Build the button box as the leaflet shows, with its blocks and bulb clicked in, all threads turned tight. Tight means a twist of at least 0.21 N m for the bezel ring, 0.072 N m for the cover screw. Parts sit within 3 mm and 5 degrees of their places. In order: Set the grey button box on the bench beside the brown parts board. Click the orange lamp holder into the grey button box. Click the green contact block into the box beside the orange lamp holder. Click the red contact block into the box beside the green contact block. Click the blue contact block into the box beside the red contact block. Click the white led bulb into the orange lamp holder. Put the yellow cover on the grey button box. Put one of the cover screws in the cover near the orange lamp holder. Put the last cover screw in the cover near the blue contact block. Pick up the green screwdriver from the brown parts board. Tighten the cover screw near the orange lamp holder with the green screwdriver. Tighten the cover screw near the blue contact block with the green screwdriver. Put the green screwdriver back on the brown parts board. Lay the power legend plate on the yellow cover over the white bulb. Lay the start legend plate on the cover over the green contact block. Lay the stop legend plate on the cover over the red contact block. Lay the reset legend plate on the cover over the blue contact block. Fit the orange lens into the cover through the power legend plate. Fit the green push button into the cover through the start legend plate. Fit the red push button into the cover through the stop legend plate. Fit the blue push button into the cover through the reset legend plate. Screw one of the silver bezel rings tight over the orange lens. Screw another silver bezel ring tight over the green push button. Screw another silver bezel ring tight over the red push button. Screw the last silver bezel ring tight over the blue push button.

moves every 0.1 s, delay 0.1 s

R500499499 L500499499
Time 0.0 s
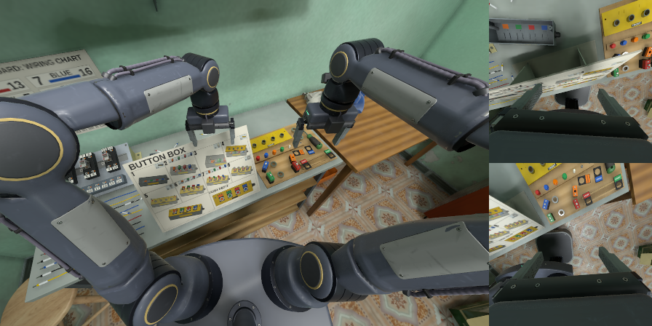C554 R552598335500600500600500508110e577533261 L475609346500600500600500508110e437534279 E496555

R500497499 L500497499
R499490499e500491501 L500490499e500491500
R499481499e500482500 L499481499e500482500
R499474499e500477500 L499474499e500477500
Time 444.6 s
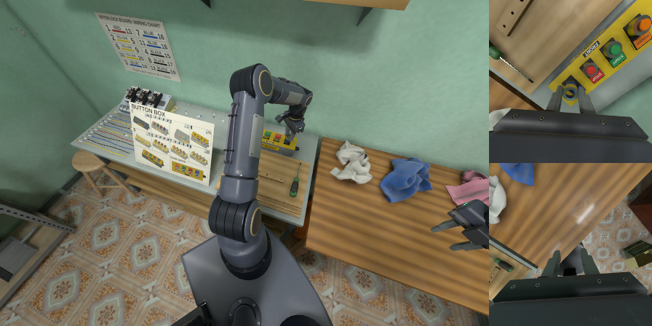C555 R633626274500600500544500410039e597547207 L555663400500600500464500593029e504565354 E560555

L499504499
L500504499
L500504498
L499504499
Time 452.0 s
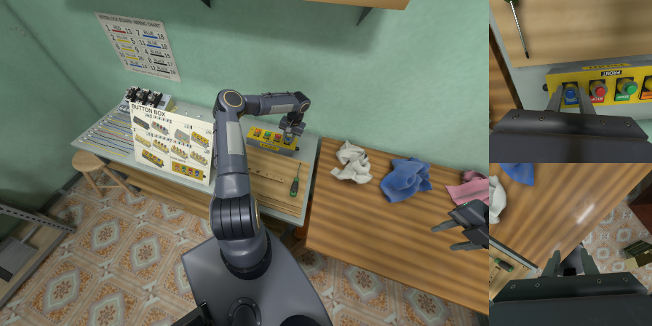C555 R633626274500600500544500410039e597547207 L554670400500600500420500560029e486592366 E560555

hold
L500499499
hold
L500499499500500500510
L500499499500500500509
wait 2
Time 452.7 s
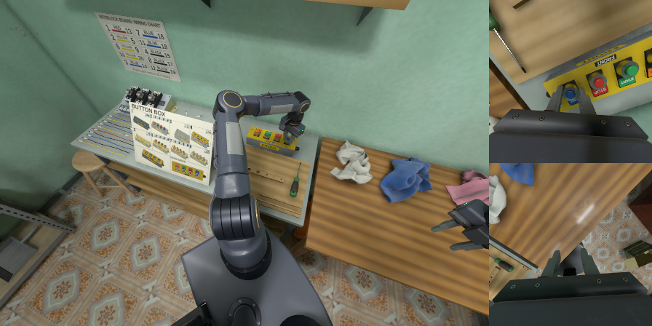C555 R633626274500600500544500410039e597547207 L555670400500600500435500576029e486593366 E560555

hold
hold
L499499499500496500500
L499499499500476500500e501500500
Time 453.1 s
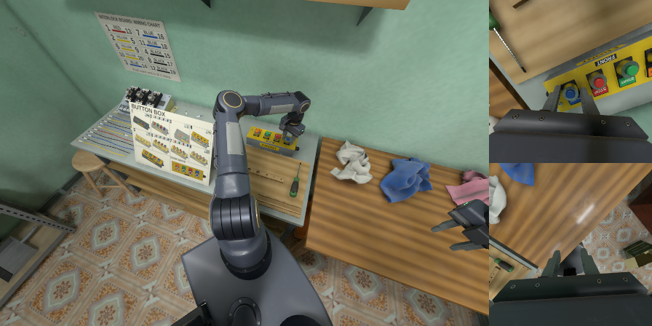C555 R633626274500600500544500410039e597547207 L555670400500600500435500576038e486593366 E560555

L500498498501454500500
L500498498501442500500e503494499
L500498498500439500500
L500499499500439500500
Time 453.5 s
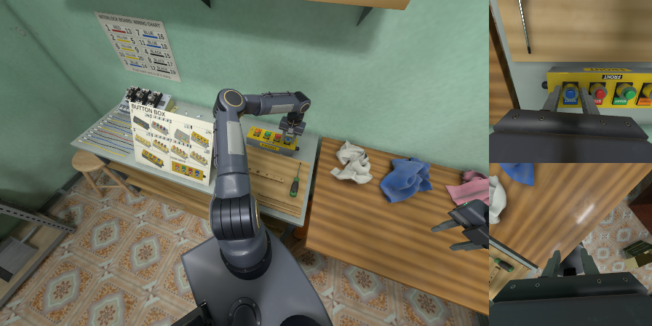C555 R633626274500600500544500410039e597547207 L555670400500600500405500532038e487591366 E560555

L500499499500438500500e506492498
L500499499500438500500
L499499499500440500500e504494498
L500498499501439500500
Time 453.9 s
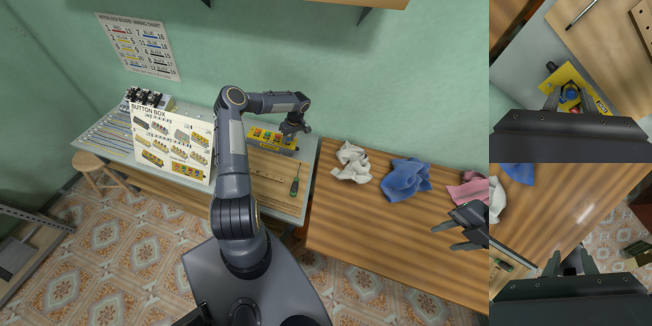C555 R633626274500600500544500410039e597547207 L555670400500600499414499449038e488587365 E560555

L500499498500439500500
L500498499500439500500e506493498
L500499499500439500500
L500499499500439500500
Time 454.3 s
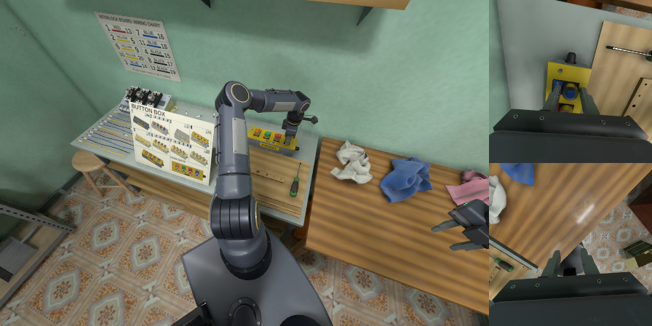C555 R633626274500600500544500410039e597547207 L555670400500600500483500401038e490584364 E560555

L500499500500440500500e507492497
L500498500500440500500
L499499499500440500500
L499499499500438500500e507491496
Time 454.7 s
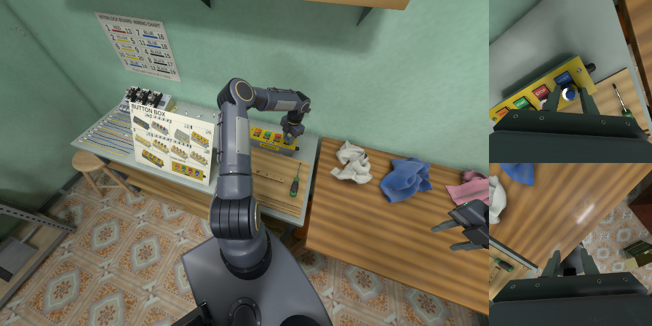C555 R633626274500600500544500410039e597547207 L555670400500600500564499423038e493580363 E560555

L499499498500439500500
L499499499500440500500e507493497
L500498499500439500500
L500498499500438500500
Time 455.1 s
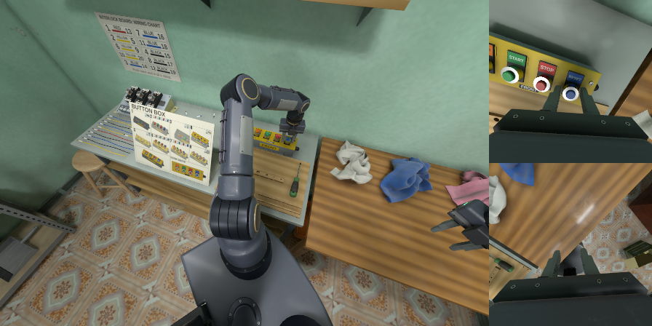C555 R633626274500600500544500410039e597547207 L555670400500600500600500499038e496576361 E560555

L500499498500439500500e510493495
L499499499501439500500
L498499499500440500500
L499498499500439500500e510493495
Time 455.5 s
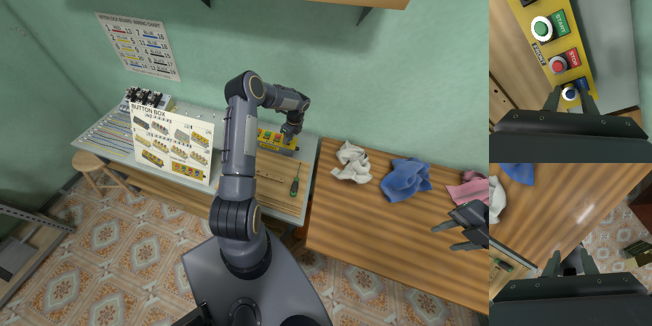C555 R633626274500600500544500410039e597547207 L555670400500600500573500568038e500572359 E560555

L500499498500440500500
L500499498500439500500
L500498498500442500500e511494495
L499499499500453500500
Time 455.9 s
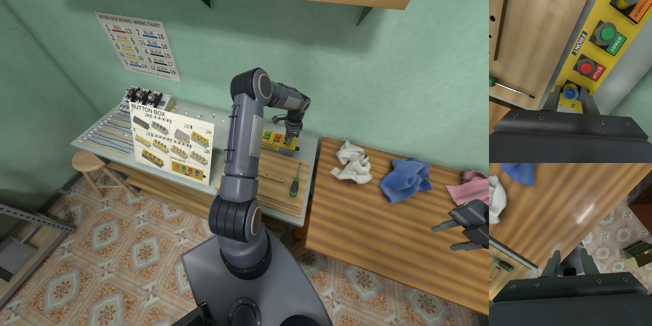C555 R633626274500600500544500410039e597547207 L555670400500600500485500599038e504569356 E560555

L499499499500467500500e517493492
L500500498500474500500e532488484
L501499498500476501500e543487478
L500498499501478501462e544491477
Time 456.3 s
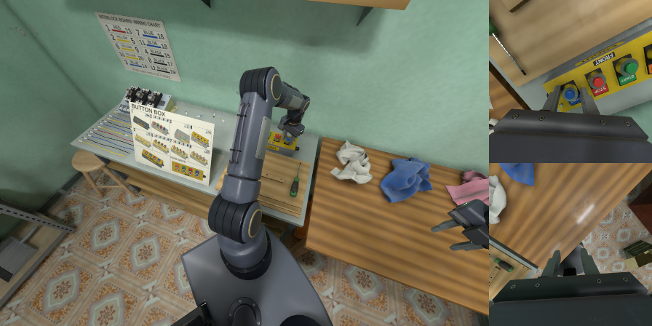C555 R633626274500600500544500410039e597547207 L554670400500600499435501576038e512565352 E560555

L499498500501486500500
Le511499494
hold
hold
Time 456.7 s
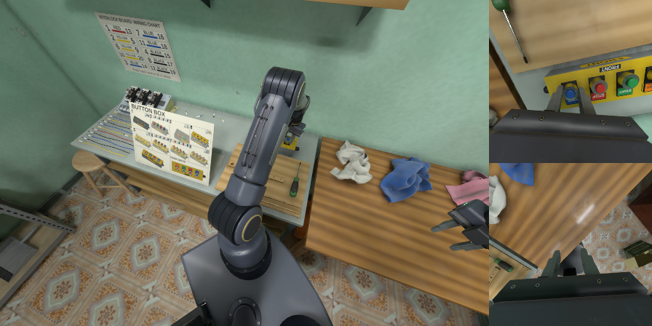C555 R633626274500600500544500410039e597547207 L555670400500600500421500561029e523563346 E560555

hold
hold
hold
L499499499500523500500e502501500
L499499499500547500500
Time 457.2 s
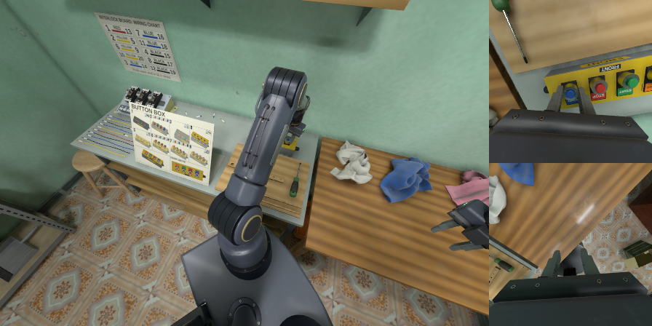C555 R633626274500600500544500410039e597547207 L555670400500600500422500563029e523563346 E560555

L499499499500560500500
L499499499500561500500
L499499499500561500500
L499499499500561500500
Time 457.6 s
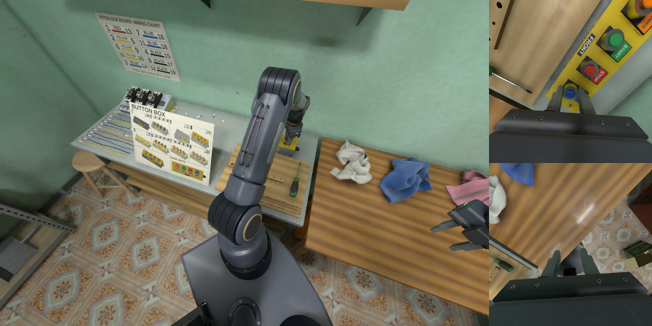C555 R633626274500600500544500410039e597547207 L555670400500600500494500600029e520563348 E560555

L499499500500559500500
L499499500500561500500e485506509
L499499500500559500500
L499499500500559500500
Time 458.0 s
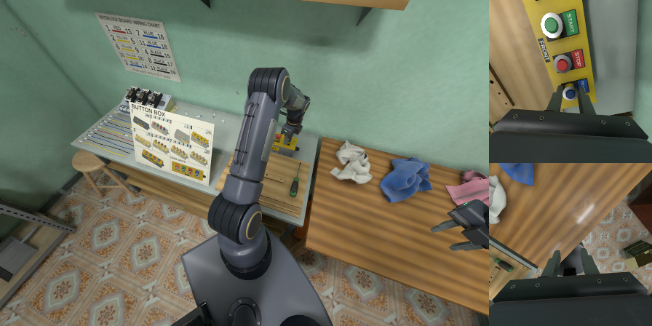C555 R633626274500600500544500410039e597547207 L555670400500600500571500571029e515564351 E560555

L499499500500561500500
L499499499500561500500
L499499499500560500500e487508508
L500499499500560500500
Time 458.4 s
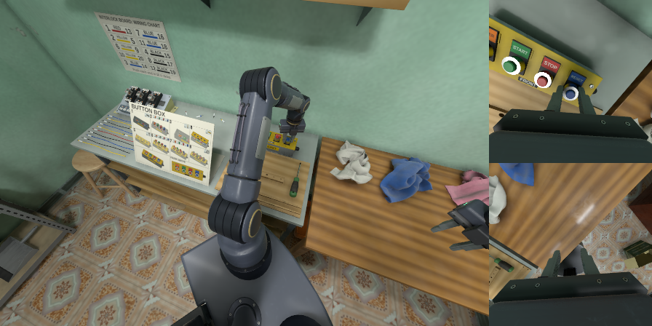C555 R633626274500600500544500410039e597547207 L555670400500600500600500493029e510566353 E560555

L500499499500560500500
L500499499500560500500
L500499499500561500500
L500499499500559500500
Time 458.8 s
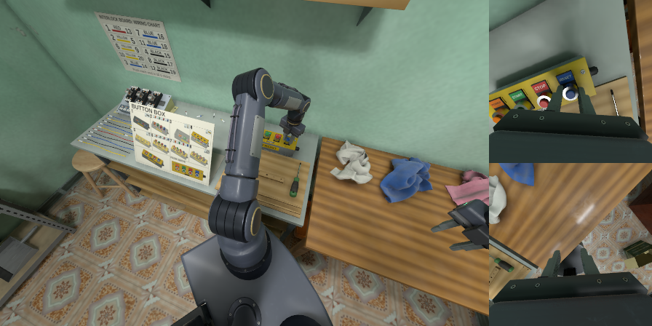C555 R633626274500600500544500410039e597547207 L555670400500600500560500420029e505569356 E560555

L500499499500559500500e488510507
L500499499500560500500
L499499499500560500500
L499499499499560500500
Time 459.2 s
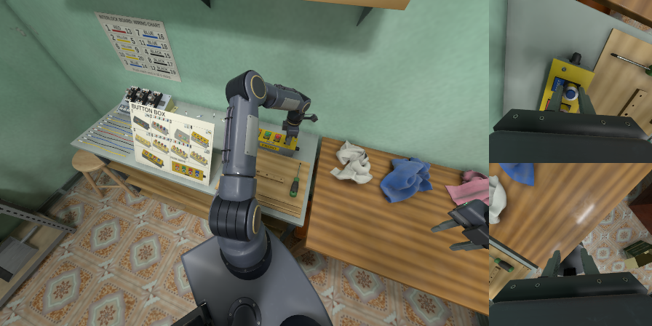C555 R633626274500600500544500410039e597547207 L555670400500600500479500402029e500572359 E560555

L499499498499560500500
L499499498500559500500
L499499498500560500500e492511506
L499499499500559500500
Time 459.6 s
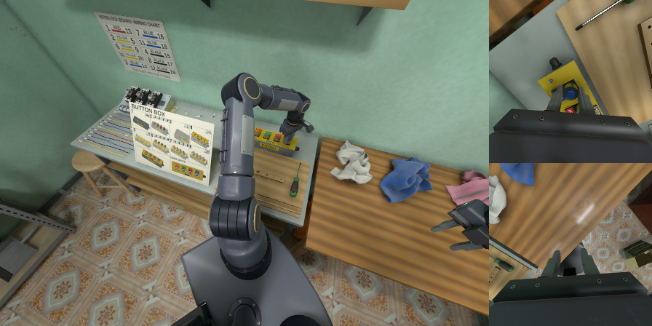C555 R633626274500600500544500410039e597547207 L555670400500600500413500451029e497575360 E560555

L499499499500561500500
L499499499500561501500e492514506
L499499499500561500500
L499499499500555500500
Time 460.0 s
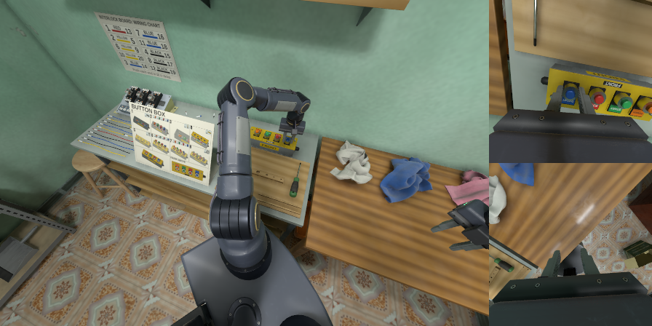C555 R633626274500600500544500410039e597547207 L555670400500600500403500524029e493580363 E560555

L499499499500536500500e497508503
L499499499500516500500
hold
hold
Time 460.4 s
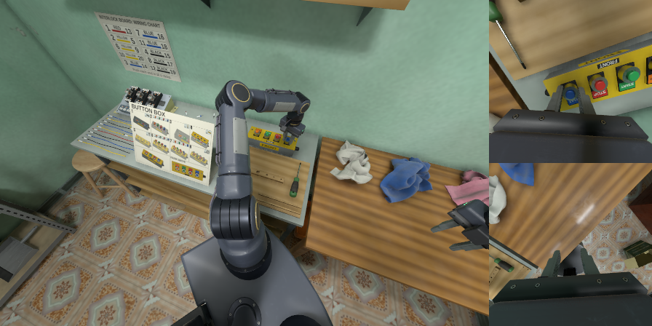C555 R633626274500600500544500410039e597547207 L555670400500600500429500570028e491583364 E560555

L499499499500499500510
hold
hold
hold
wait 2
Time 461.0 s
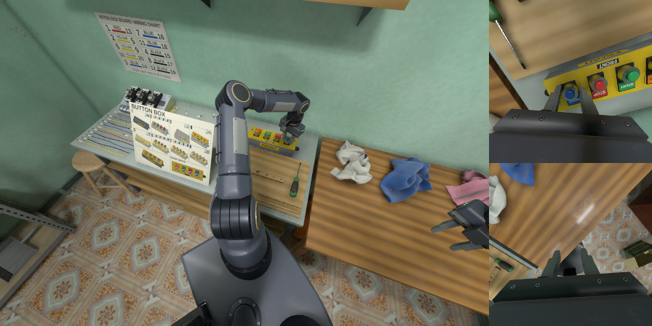C555 R633626274500600500544500410039e597547207 L554670400500600500429500570039e491583364 E560555

L501498498500496500500
L501499498500476500500
L500499499500454500500
L500499499500442500500e507493497
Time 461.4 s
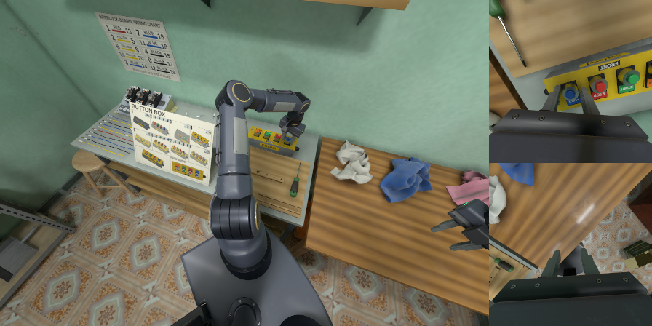C555 R633626274500600500544500410039e597547207 L555670400500600500425500567038e491582363 E560555

L500498499500439500500
L500499498500439500500
L500498498500440500500e508492497
L500499498500439500500
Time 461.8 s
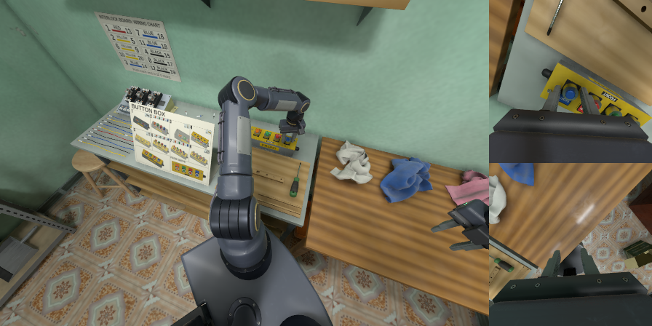C555 R633626274500600500544500410039e597547207 L555670400500600500402500481038e494578362 E560555

L500499499500440500500
L500499499500439500500
L500498499500439501500e509494496
L500499499500438501500
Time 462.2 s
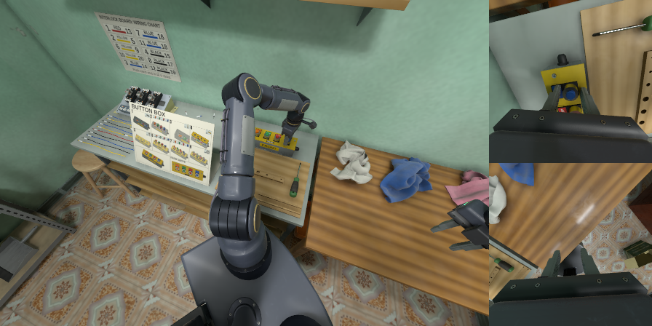C555 R633626274500600500544500410039e597547207 L555670400500600499450500413039e498575360 E560555

L500499500500439500500
L500498500501438500500
L499498499500438500500
L500499498500440500500
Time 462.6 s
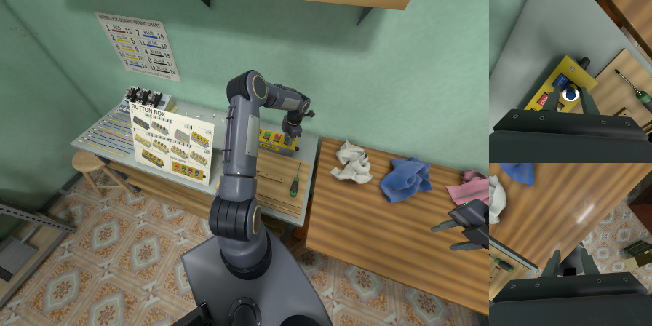C555 R633626274500600500544500410039e597547207 L555670400500600500524499403039e502571358 E560555

L499499499500439500500e509495496
L500499499500439500500
L499499499500440500500
L499499499500439500500
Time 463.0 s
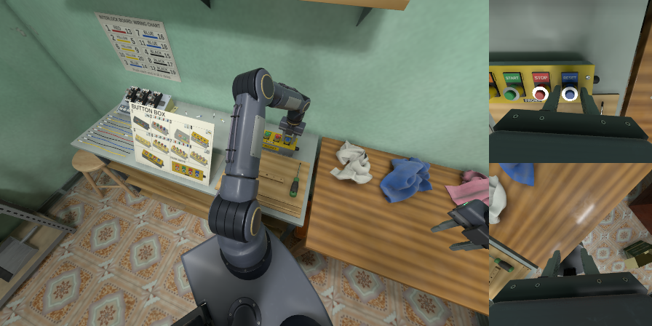C555 R633626274500600500544500410039e597547207 L555670400500600500590500456038e506569356 E560555

L499498499500439500500
L499499499500440500500
L500499499501440500500e511496494
L499499499501439500500
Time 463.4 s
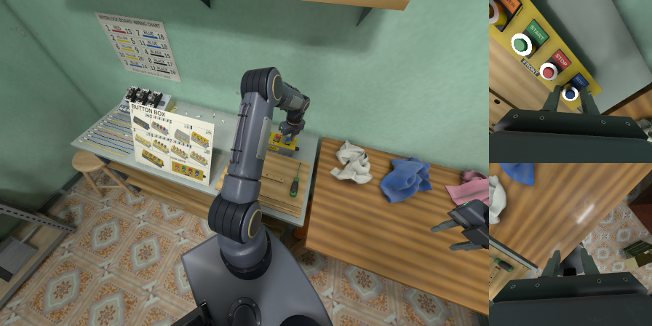C555 R633626274500600500544500410039e597547207 L555670400500600500587500549039e511566353 E560555

L499499498500439500500
L499499498500438500500
L500499499500439500500
L500499499500439500500
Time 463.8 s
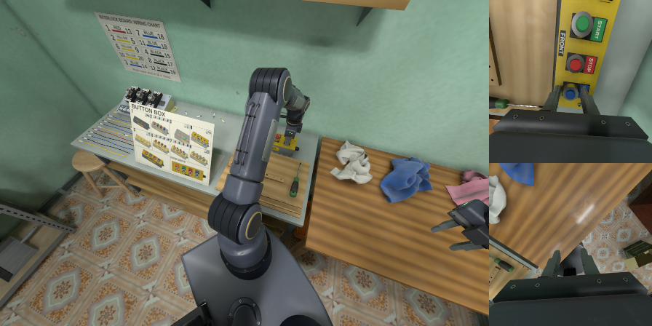C555 R633626274500600500544500410039e597547207 L554670400500600500530500595039e516564350 E560555

L499499499500439500500e513499494
L499499498500440500500
L499499498500444500462e527500486
L500499499500462500500
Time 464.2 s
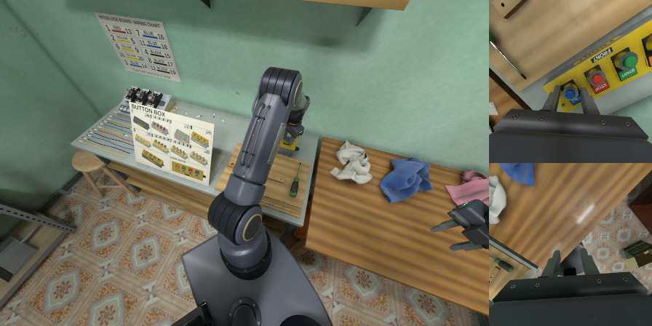C555 R633626274500600500544500410039e597547207 L554670400500600500438500579038e522563347 E560555

L501498499
hold
hold
hold
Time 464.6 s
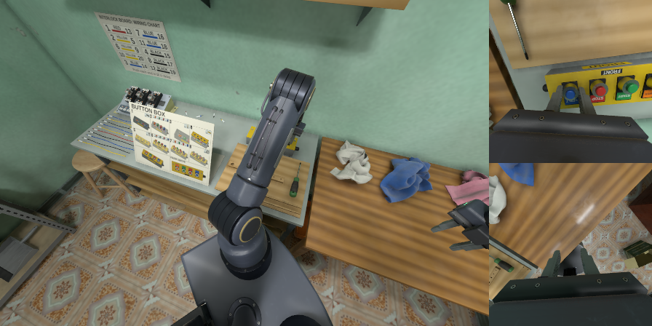C555 R633626274500600500544500410039e597547207 L554670400500600500416500554029e528563344 E560555

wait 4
L499499498
hold
hold
L498499498500523500500e503501499
L498499499500547500500
L499499499500559500500
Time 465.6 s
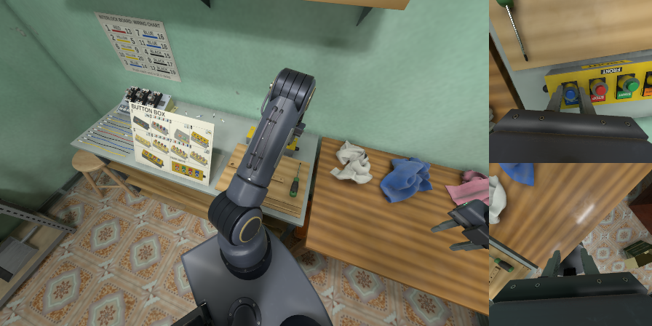C555 R633626274500600500544500410039e597547207 L554670400500600500417500556029e528563344 E560555

L499499499500559500500
L499499499500560500500
L499499499500560500500
L499499500500560500500
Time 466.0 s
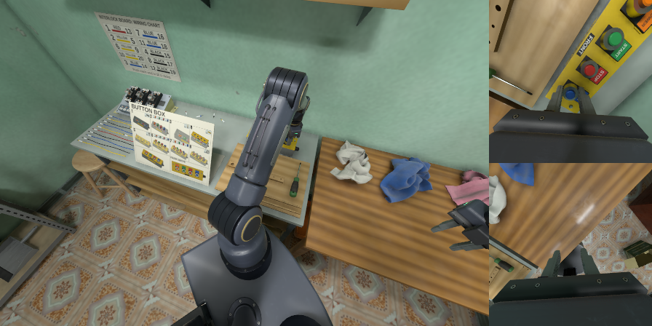C555 R633626274500600500544500410039e597547207 L554670400500600500495500600029e523563346 E560555

L499499500500560500500
L499499500500560500500
L499499500500561500500e484505510
L500499500500559500500
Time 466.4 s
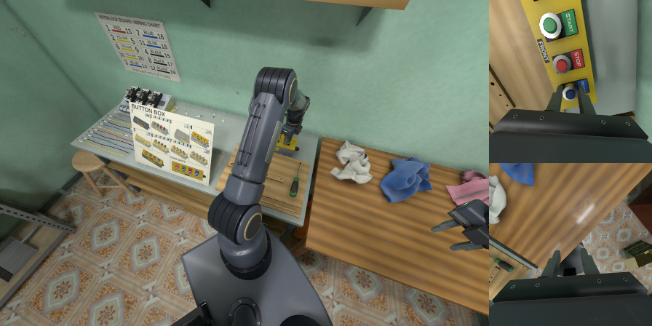C555 R633626274500600500544500410039e597547207 L554670400500600500565500576029e518564349 E560555

L500499500500559500500
L500499499500559500500
L500499499500560500500
L500499499500560500500
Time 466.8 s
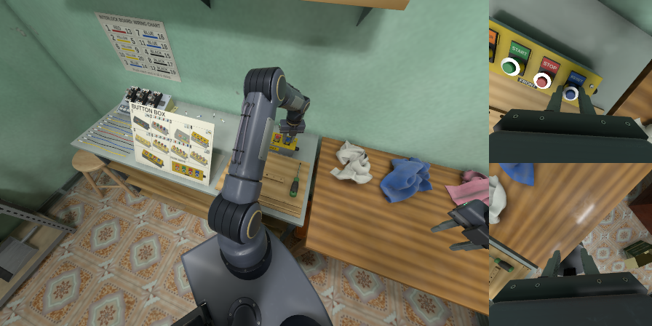C555 R633626274500600500544500410039e597547207 L555670400500600500600500491029e512565352 E560555

L500499499500560500500
L500499499500560500500
L500499499500561500500e487509508
L500499499500561500500
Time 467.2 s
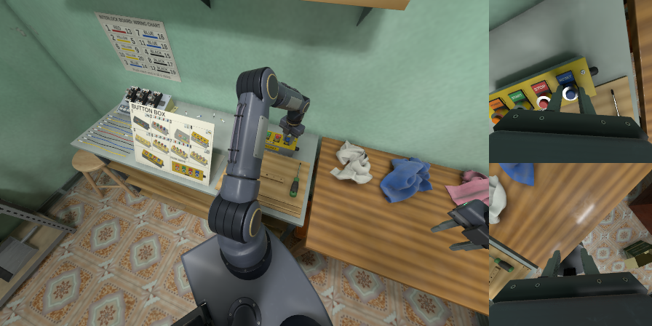C555 R633626274500600500544500410039e597547207 L555670400500600500559500419029e507567355 E560555

L500499499500559500500
L500499499500561500500
L500499499500559500500
L500499499500560500500
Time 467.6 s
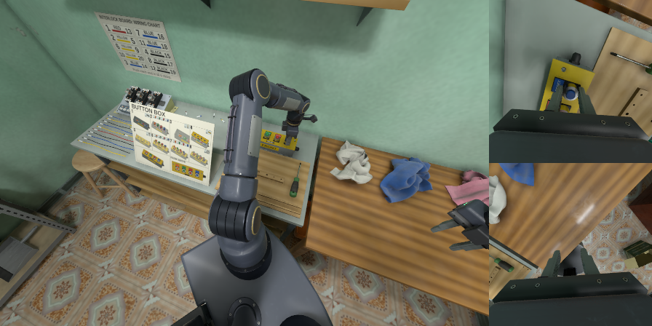C555 R633626274500600500544500410039e597547207 L555670400500600500477500403029e502571358 E560555

L499499498500560500500
L499499498500561500500e490512507
L499499498500560500500
L499499499500561500500
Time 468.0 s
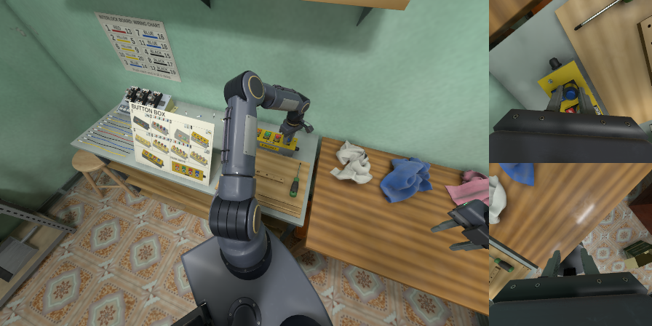C555 R633626274500600500544500410039e597547207 L554670400500600500412500452029e498574359 E560555

L499499499500560501500e492512506
L499499499500561501500
L499499499500556500500e492513506
L499499499500536500500
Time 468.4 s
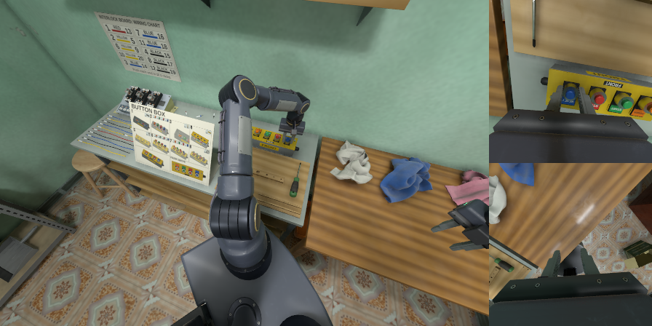C555 R633626274500600500544500410039e597547207 L554670400500600500407500536029e494578362 E560555

L499499499500514500500
hold
hold
L499500499500509500500
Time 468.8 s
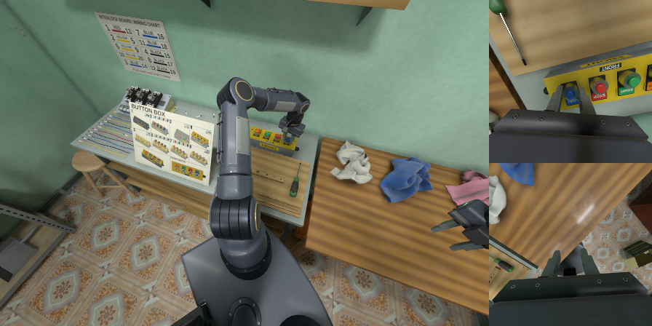C555 R633626274500600500544500410039e597547207 L554670400500600500423500564029e492580363 E560555

L499501499500517500500
L499502499500515500500
hold
hold
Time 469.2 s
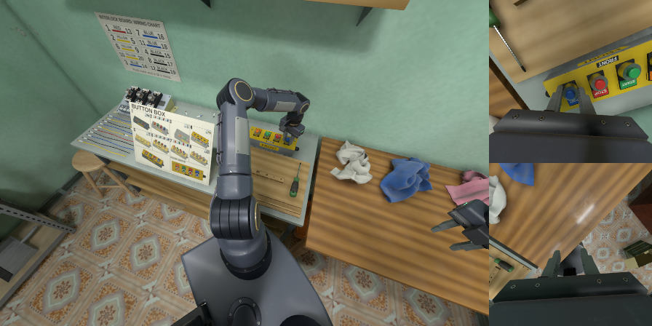C555 R633626274500600500544500410039e597547207 L555671400500600500434500575029e492581363 E560555

hold
L499500499
L499499499500500501510
hold
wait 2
